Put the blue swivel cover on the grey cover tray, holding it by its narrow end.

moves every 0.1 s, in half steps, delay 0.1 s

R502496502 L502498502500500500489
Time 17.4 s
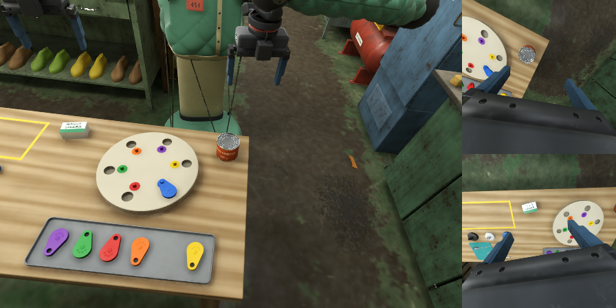C549 R402584400500600500599500513110e304550476 L521593392500600500599500513110e632557450

L494502497500498500500
L480510488500494500478
L463518474500490500500
L447526462500486500490
L434534454498482500500
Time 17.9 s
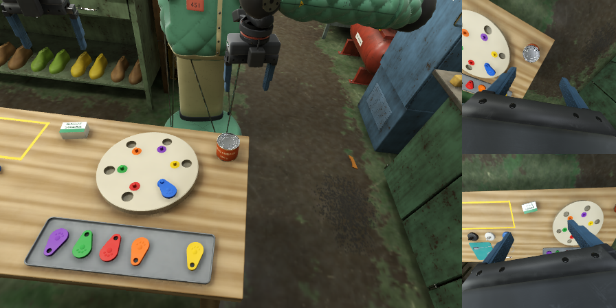C549 R402584400500600500599500513110e304550476 L515596388500600501598500518079e628558446

L427538448498480500489e429516444
R502496504 L425540447498480500500e421514443
L425538447498480500489e415516444
L425538447498480502500e415520448
L423542445498478502500
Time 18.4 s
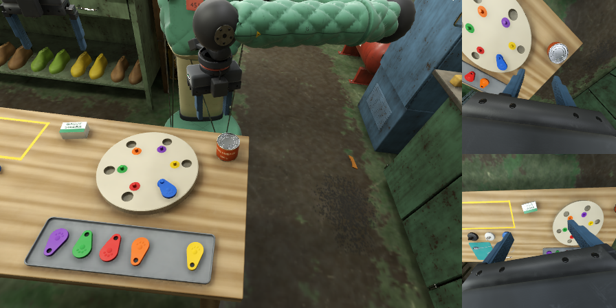C549 R402584400500600500599500513110e304550476 L495608373501600500593499536056e609560432

L423544445498478500500
L425544447498480500500
L429548448498480500500e409530461
L429556450498478500500e409534465
L441558459498480500500e420538471
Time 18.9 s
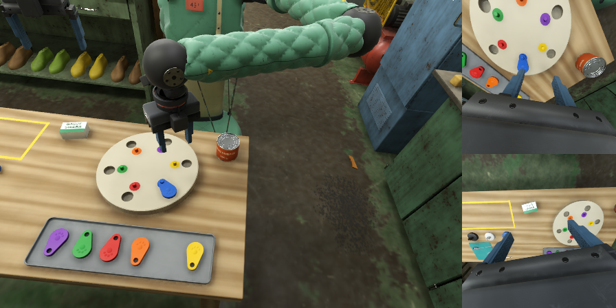C549 R402584400500600500599500513110e304550476 L474621358501600501584499554056e586566421

L458558471498484502500e439538479
L477552481498488502500
L491538493498494500500
L498528498498496500500
L500514502
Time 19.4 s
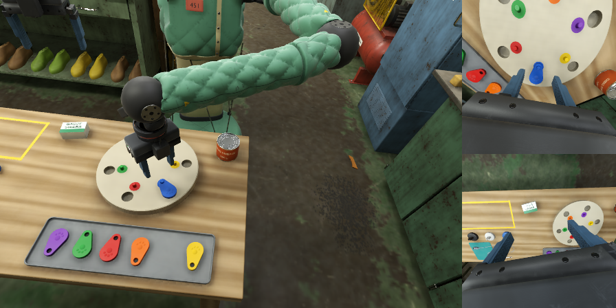C549 R402584400500600500599500513110e304550475 L465636351500600500577500564056e574574417

L502504502
hold
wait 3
L502496504
L503494506
L504492503
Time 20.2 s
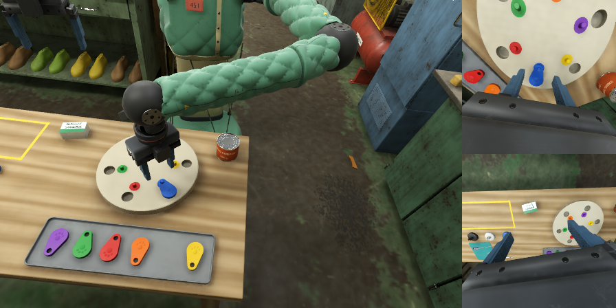C549 R402584400500600500599500513110e304550476 L465637351500600500577500564056e574575417

hold
L502496502
hold
hold
L500508502
L500522500
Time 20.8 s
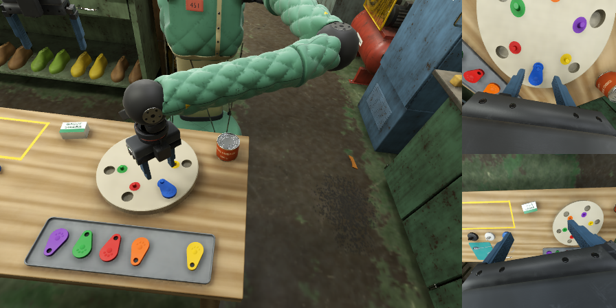C549 R402584400500600500599500513110e304550476 L465637352500600500577500564056e574575417

L500534500
L498544500
L498542502500498500500e483528496
L500532502e485520496
L502518502
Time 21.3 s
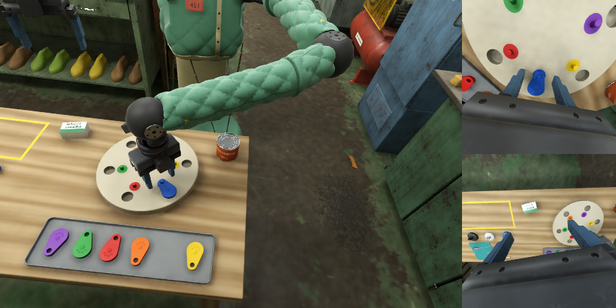C549 R402584399500600500599500513110e304550476 L465647351500600500576500565056e573580417

L502512502
L500504502
L500500502
L502498502500500502460
L502498504500500502460
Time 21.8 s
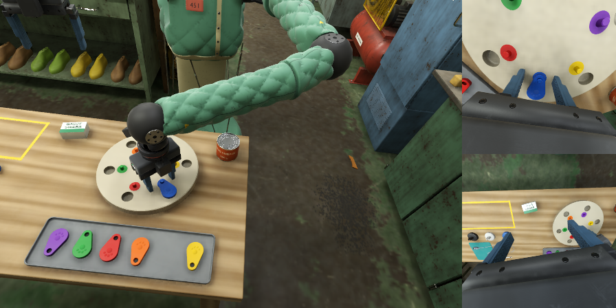C549 R402584400500600500599500513110e304550476 L465650351500600500576500565056e573582417

L502496504500500500460
L500496502500500500460
L500496502500500500467
hold
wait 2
L500492502
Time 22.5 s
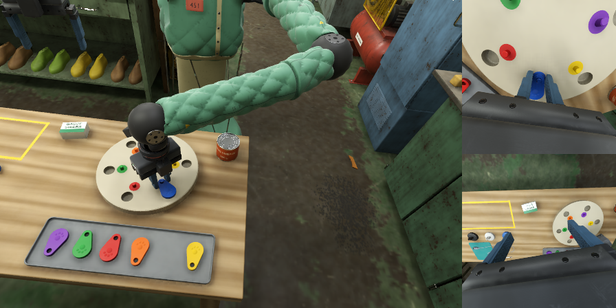C549 R402584400500600500599500513110e304550475 L465650351500600500576500565025e573582417

L500484502
L500474502
L502466500500502500500
L505462491500510500500
L508462479500518500500
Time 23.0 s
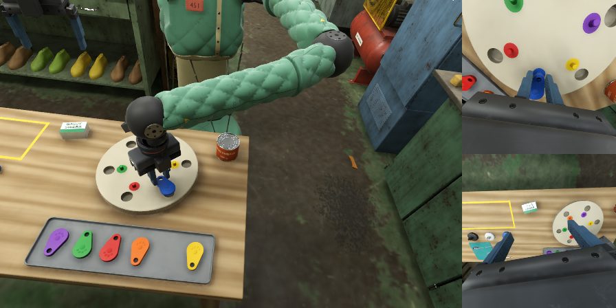C549 R402584400500600500599500513110e304550476 L465645351500600500577500564025e573580417

L512468462500524500500e471488493
L516474448498530500500
L520480435498534500500
L522490431500536500500
L522498429500536500500
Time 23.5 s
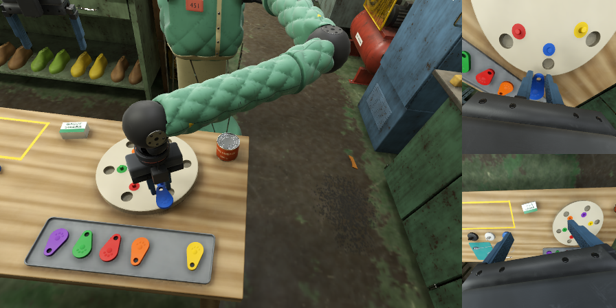C549 R402584400500600500599500513110e304550475 L468639339500600500590500544025e569577416

L520502429498536500500e440512489
Re503502492 L520508429498536500500
L518514435498534500500
L517522443498532500500
L515532458498528500500
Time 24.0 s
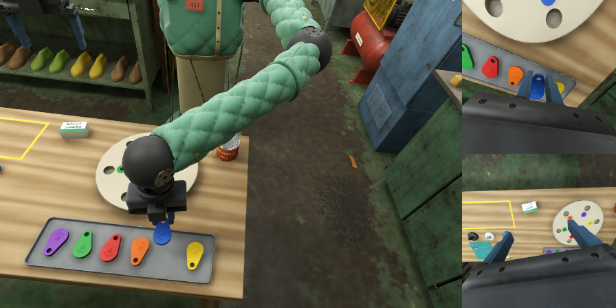C549 R402584400500600500599500513110e304550475 L473641317499600501600500508025e558578414

L511528471498522500500
L506524485498514498500
L503518496498508500500
L502508500498504500500
L502502502
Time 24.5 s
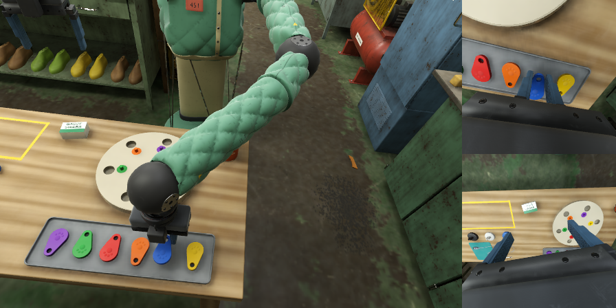C549 R402584400500600500599500513110e304550475 L475649311500600500600500493025e551584413

hold
hold
L500496504
hold
hold
hold
L500496504
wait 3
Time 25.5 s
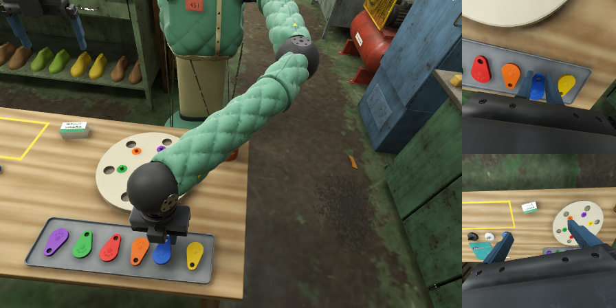C549 R402584400500600500599500513110e304550475 L475649311500600500600500493025e551584413

L505508505
L509520507
L509524505
L506518503
L502512502
L502506502
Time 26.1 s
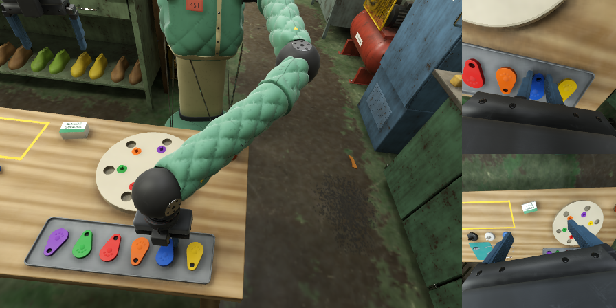C549 R402584400500600500599500513110e304550475 L476654312500600500600500493025e553587414

L500500504500500500500
hold
hold
L502498502
L502498502500500500518
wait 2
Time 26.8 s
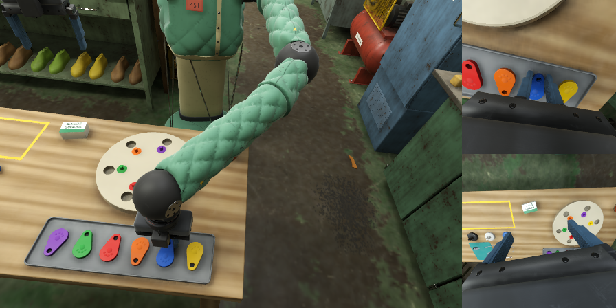C549 R402584400500600500599500513110e304550475 L476655312500600500600500493025e552588414

hold
L500494504
L500482504
L502462504
L502436504
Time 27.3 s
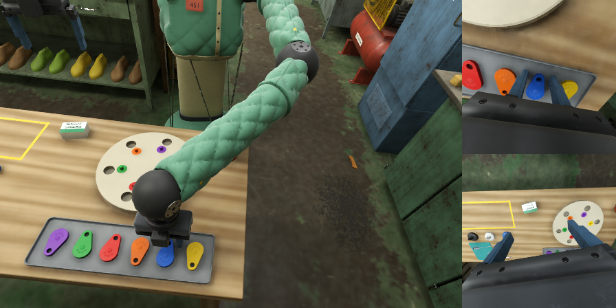C549 R402584399500600500599500513110e304550475 L476654312500600500600500493043e552587414

L503418508e481466496
L502412514e488458499
Re503498494 L502414520
L503430522
L501448522
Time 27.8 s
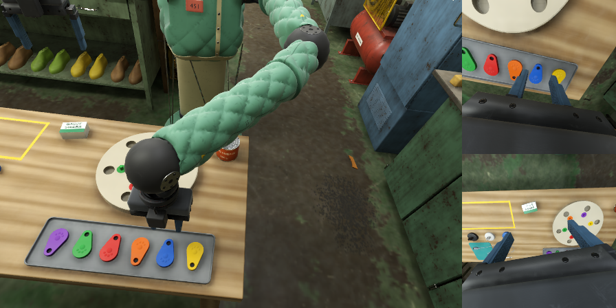C549 R402585400500600500599500513110e304550476 L476635314500600500600500493043e556576414

L502474516
hold
hold
hold
hold
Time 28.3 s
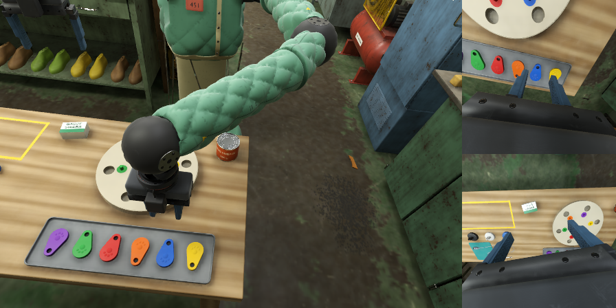C549 R402584399500600500599500513110e304550476 L476628317500600500600500493043e558572414

hold
hold
hold
hold
hold
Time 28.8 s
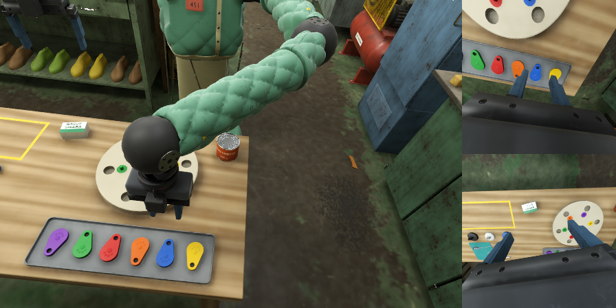C549 R402584400500600500599500513110e304550476 L476628317500600500600500493043e558572414

hold
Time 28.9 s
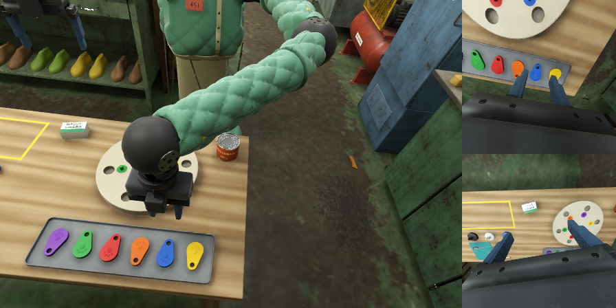C549 R402584400500600500599500513110e304550476 L476628317500600500600500493043e558572414

hold
hold
hold
hold
hold
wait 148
done
